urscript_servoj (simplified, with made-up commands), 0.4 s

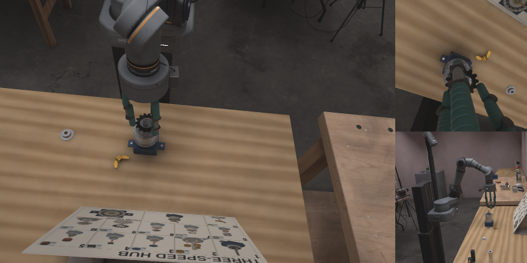R joints -51 56 13 108 -19 69 -92, 475 93 180, 1 0 -100, 93 -37 1, 56. Torso joints 775. Base. Camera 868 162 795, -52 9 -85, -3 99 12
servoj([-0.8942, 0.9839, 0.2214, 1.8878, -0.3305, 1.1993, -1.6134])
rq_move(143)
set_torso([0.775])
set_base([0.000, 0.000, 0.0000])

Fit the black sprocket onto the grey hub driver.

servoj([-0.9142, 1.0480, 0.2186, 2.0465, -0.2776, 1.0290, -1.6423])
rq_move(148)
